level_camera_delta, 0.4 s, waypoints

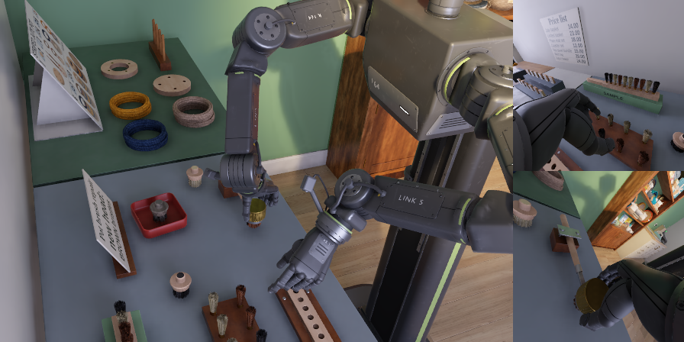R 42 787 893, 0 100 -1, 50 1 87, 59, tips 13 4 104, 17 75 106, 4 75 105, -11 75 102, -23 74 92. L 75 677 595, -52 84 16, 29 -1 96, 29, tips 13 -11 104, 13 -68 105, 5 -36 62, -9 -34 55, -18 -33 50. Base. Camera 1707, 3 60 80, 100 -6 0

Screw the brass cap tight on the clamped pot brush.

R498500502502385501499t500500500i500501500m500500500r500500500l500502499 L500500501500500500499t500500500i500500500m500499499r500500500l500500499 B500500500
